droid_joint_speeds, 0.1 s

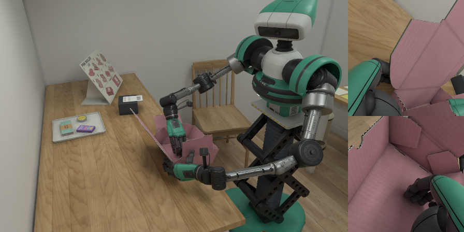R joints 55 24 -52 77 80 -74 -54, 517 -34 867, 0 0 -100, 2 100 0, 68, tips 15 7 125, 21 90 126, 5 89 125, -12 93 122, -27 91 108. L joints 39 33 -30 67 116 -56 15, 583 122 936, -22 -97 -13, -95 18 25, 96, tips 15 12 123, 21 -105 125, 4 -107 125, -12 -107 122, -28 -104 102. Torso joints 281. Base. Camera 908 962 1605, -30 -83 -47, -93 36 -2

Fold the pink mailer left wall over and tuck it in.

[0.00, -0.01, 0.00, -0.03, 0.01, 0.00, -0.02, 0.23, 0.000, 0.000, 0.000, 0.000, 0.000, 0.000, 0.000, 0.000, 0.000, 0.000, 0.000, 0.000, 0.000, 0.000, 0.000, -0.31, 0.35, -0.01, 0.68, -0.10, 0.26, 0.53, 0.00, 0.000, 0.000, 0.000, 0.000, 0.000, 0.000, 0.000, 0.000, 0.000, 0.000, 0.000, 0.000, 0.000, 0.000, 0.000, 0.000, 0.000, 0.000, 0.00]
